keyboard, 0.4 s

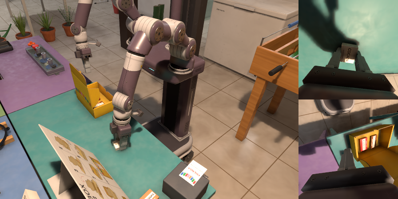R -329 650 1094, 15 94 -31, 58 -34 -75, 0. L -109 749 660, -9 99 -5, 44 0 -90, 44. Base. Camera 765, 1 61 79, 100 -2 0

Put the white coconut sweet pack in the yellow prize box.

L> r47 s1 x4
